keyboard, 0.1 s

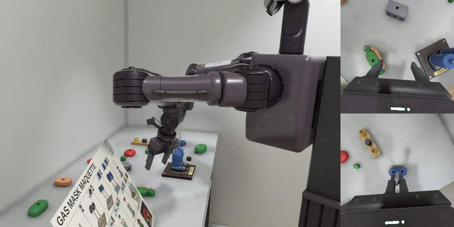R 70 382 1516, -20 97 17, 64 0 77, 9. L -40 439 1030, -26 94 24, 69 1 72, 78. Base. Camera 536, 1 22 97, 100 -3 0

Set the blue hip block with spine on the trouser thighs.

R> x9 L> a9 f3 s11 q6 j1
